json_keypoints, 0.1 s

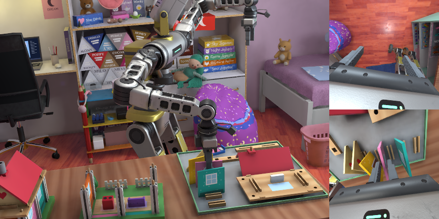R 387 -470 898, 0 0 -100, 42 -91 0, 20. L 363 420 1151, 0 0 -100, 0 -100 0, 110. Base. Camera 751 -1679 1608, -37 86 -36, 93 37 -6
{"right": {"points": [387.2, -469.8, 1018.0, 378.8, -451.8, 898.0, 395.6, -487.7, 898.0]}, "left": {"points": [362.8, 420.2, 1271.2, 362.8, 355.2, 1151.2, 362.8, 485.2, 1151.2]}, "base": [0.0, 0.0, 0.000]}

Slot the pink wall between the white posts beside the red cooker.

{"right": {"points": [387.1, -469.7, 1017.9, 382.9, -460.5, 897.9, 391.3, -478.6, 897.9]}, "base": [0.0, -0.1, 0.000]}
